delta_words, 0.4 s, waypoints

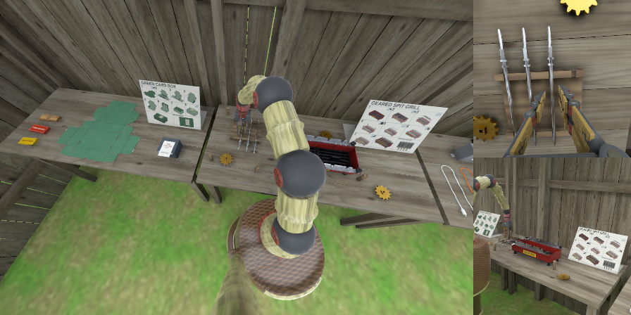R 39 870 668, 0 100 0, -98 0 18, 30. Base. Camera 922, 0 88 47, 100 0 0

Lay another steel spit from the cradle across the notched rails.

R down 17 near 1 tipaway 0 B500500500
